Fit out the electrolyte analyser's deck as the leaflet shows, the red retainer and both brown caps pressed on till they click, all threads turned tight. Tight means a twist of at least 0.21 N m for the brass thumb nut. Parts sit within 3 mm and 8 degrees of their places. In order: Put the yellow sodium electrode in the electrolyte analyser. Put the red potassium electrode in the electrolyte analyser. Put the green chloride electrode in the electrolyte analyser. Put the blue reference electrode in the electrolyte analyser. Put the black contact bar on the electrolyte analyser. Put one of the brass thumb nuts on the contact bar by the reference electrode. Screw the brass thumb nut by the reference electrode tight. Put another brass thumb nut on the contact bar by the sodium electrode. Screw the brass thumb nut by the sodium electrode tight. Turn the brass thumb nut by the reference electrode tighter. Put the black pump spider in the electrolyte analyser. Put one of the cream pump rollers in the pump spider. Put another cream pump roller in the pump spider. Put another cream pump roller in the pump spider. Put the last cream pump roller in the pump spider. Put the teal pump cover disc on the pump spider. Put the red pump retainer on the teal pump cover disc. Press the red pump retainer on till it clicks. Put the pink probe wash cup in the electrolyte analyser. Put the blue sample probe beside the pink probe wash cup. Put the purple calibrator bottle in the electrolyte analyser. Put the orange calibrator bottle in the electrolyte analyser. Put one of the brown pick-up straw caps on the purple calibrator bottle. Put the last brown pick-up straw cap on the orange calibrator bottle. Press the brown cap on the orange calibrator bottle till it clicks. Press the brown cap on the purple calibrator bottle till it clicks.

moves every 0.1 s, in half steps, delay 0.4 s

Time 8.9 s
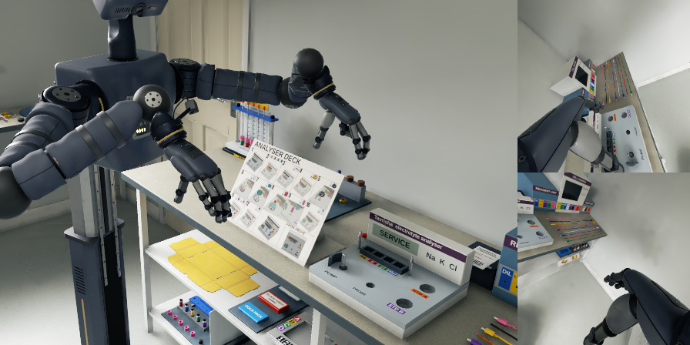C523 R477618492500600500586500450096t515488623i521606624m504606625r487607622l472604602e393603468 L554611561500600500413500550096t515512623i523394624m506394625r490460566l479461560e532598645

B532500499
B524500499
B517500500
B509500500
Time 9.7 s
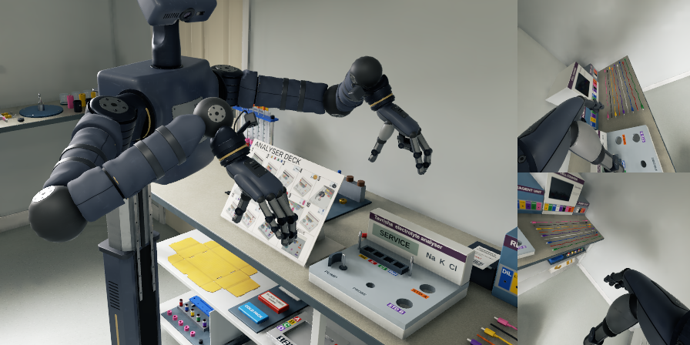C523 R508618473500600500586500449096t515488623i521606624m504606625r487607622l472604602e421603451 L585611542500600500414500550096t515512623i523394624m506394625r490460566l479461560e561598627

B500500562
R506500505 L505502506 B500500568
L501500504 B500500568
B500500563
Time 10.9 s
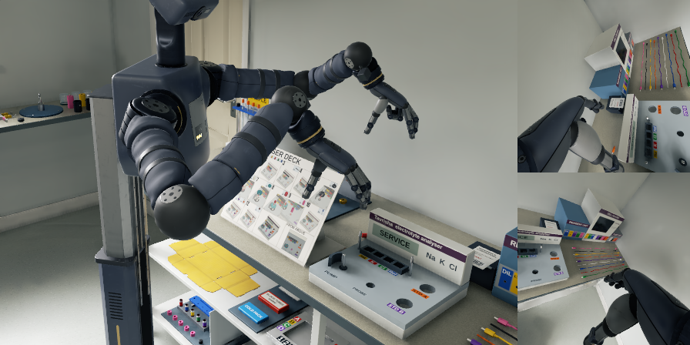C523 R545617507500600500599500483096t515488623i521606624m504606625r487607622l472604602e473603455 L593611599500600500401500516096t515512623i523394624m506394625r490460566l479461560e540598670

hold
hold
hold
hold
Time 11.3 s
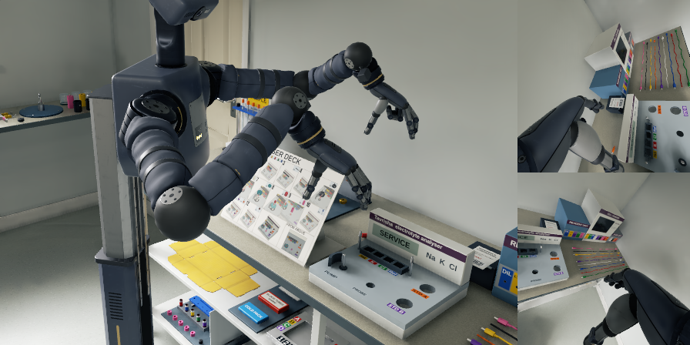C523 R545617506500600500599500483096t515488623i521606624m504606625r487607622l472604602e472603455 L593611598500600500401500516096t515512623i523394624m506394625r490460566l479461560e540598669

E501500
E515503
E542510
E576518
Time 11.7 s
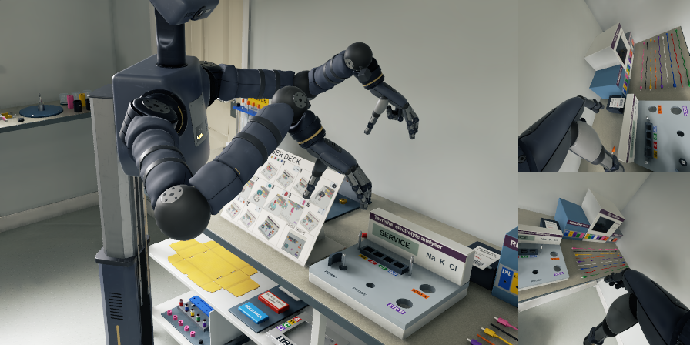C523 R545617507500600500599500483096t515488623i521606624m504606625r487607622l472604602e472603455 L593611598500600500401500516096t515512623i523394624m506394625r490460566l479461560e540598669

E608526
E630531
E638533
E632531
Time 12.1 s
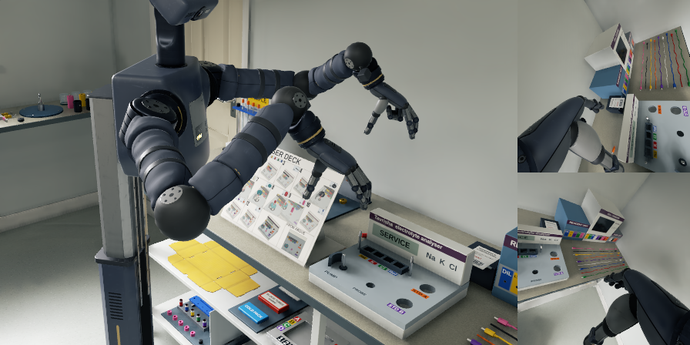C523 R545617506500600500599500483096t515488623i521606624m504606625r487607622l472604602e472603455 L593611598500600500401500516096t515512623i523394624m506394625r490460566l479461560e540598669

E612526
E580519
hold
hold
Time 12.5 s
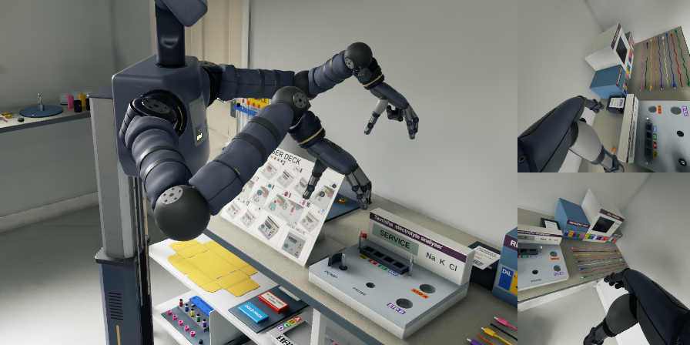C523 R545617506500600500599500483096t515488623i521606624m504606625r487607622l472604602e472603455 L593611598500600500401500516096t515512623i523394624m506394625r490460566l479461560e540598669

hold
hold
hold
hold
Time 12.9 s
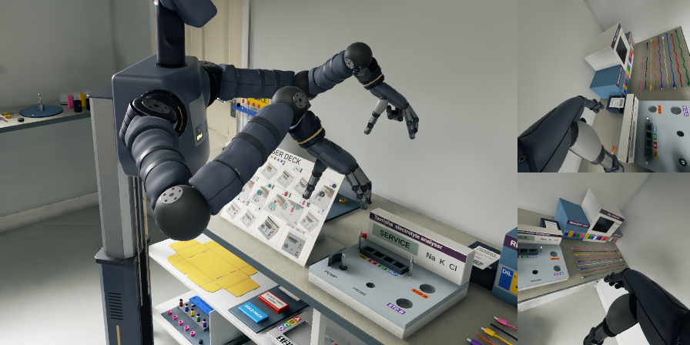C523 R545617506500600500599500483096t515488623i521606624m504606625r487607622l472604602e472603455 L593611598500600500401500516096t515512623i523394624m506394625r490460566l479461560e540598669

hold
R500496500 L500496500
R500484500e500484500 L500484500e500484500
R500466500e500466500 L500466500e500466500
R499456502e500456500 L499454502e500456500
R497456501e500456500 L497456501e500456500
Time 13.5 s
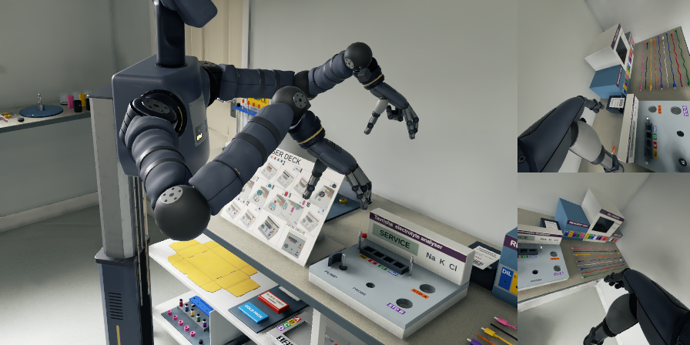C523 R545617506500600500599500483096t515488623i521606624m504606625r487607622l472604602e472603455 L593611598500600500401500516096t515512623i523394624m506394625r490460566l479461560e540598669

R497464501e498462499 L498464499e500462500
R500478500e498476499 L500478500e500476500
hold
hold
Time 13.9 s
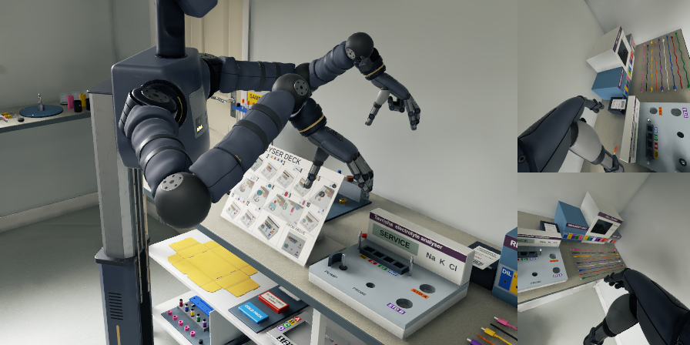C523 R545611506500600500599500483096t515488623i521606624m504606625r487607622l472604602e473597455 L593604598500600500401500516096t515512623i523394624m506394625r490460566l479461560e540592669

hold
hold
L499498502t500499500i501502501m500501500
L497490508500498500500t500491501i501512501m500509500
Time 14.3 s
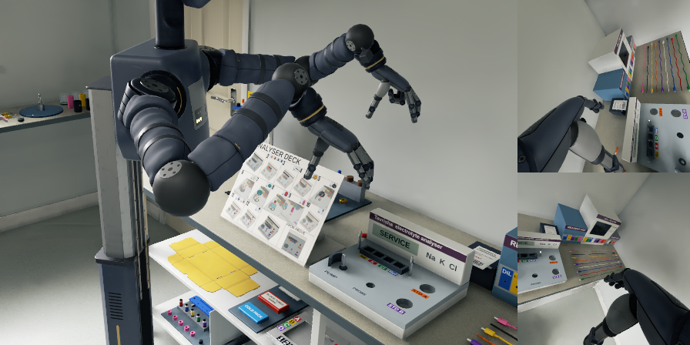C523 R545606506500600500599500483096t515488623i521606624m504606625r487607622l472604602e472592455 L593599598500600500401500516096t515512623i523394624m506394625r490460566l479461560e540586669

L494484520500496500500t500488501i500514501m500512500
R500500500 L488492543500490500500t500486501i500512500m500512500
L480508569500482500500t500489500i500510499m500512500
L473528593500474500500t500490500i500511500m500512500
L468544608500468500500t500488500i500511500m500512500
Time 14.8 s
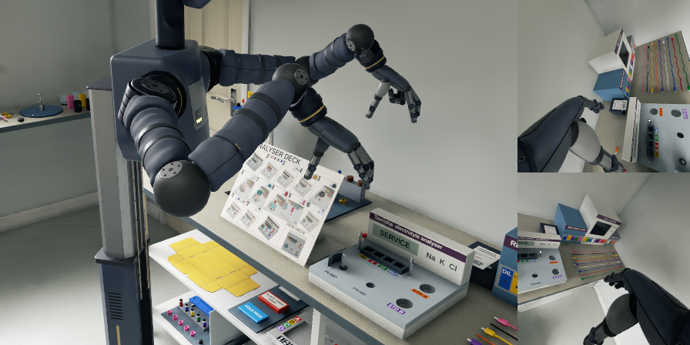C523 R545606506500600500599500483096t515488623i521606624m504606625r487607622l472604602e473592455 L593599599500600500401500516096t515510623i524399626m506396625r490460566l479461560e540586670

L462554617500464500500t500495500i500505500m500506500
L459556617499462502500t500496500i500504500m500505500e432516589
L457556613501460503500t500497500m500504500
L455556612502456501500
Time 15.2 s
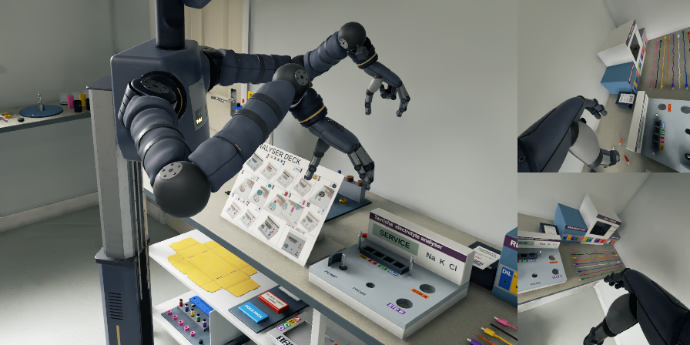C523 R545606506500600500599500483096t515488623i521606624m504606625r487607622l472604602e473592455 L589600612500600500400500504064t515494624i524415625m506413625r490460566l479461560e536588680

L451556612502454501500t500495500i500503500
L449556611502454501500t501485498i499508499m500507498r500499498l500500498
L448558609502452501500t500499500i500499500m501500500r500499500l500500499
L446558608500450500500i500497500r500500501l500500501
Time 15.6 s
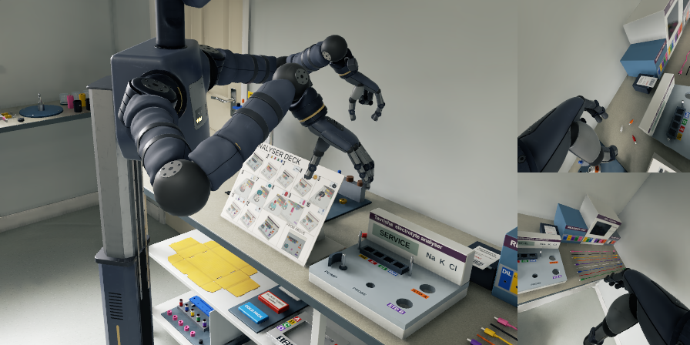C523 R545606507500600500599500483096t515488623i521606624m504606625r487607622l472604602e472591455 L580612636500600499403500476050t515487624i524422625m506421625r490460566l479461560e522592698

L443556606500450500500m500496501l500500501
L438556605502450501500
L437556604501450503500
L435556603499448502500
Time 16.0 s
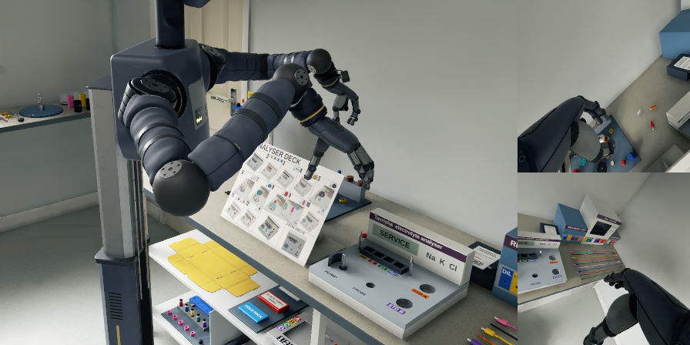C523 R545606506500600500599500483096t515488623i521606624m504606625r487607622l472604602e472591455 L570624660500600500417500444035t516477624i523427625m506426624r490459565l479461559e504592712

L433556599500448500500
L431556598502450501500
L427556598502450501500
L425556597500450500500
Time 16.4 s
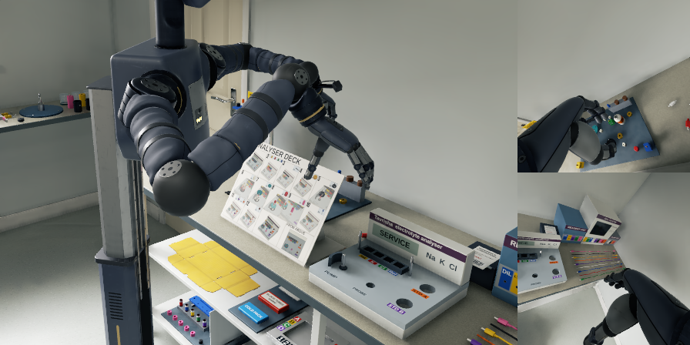C523 R545606507500600500599500483096t515488623i521606624m504606625r487607622l472604602e472591455 L559635680500600500439500421045t515483624i524423625m506423625r490460566l478461560e487585721

L423556595500452500500e460464502
L421556591500454500500
L419556590500456500500
L415556590502458501500
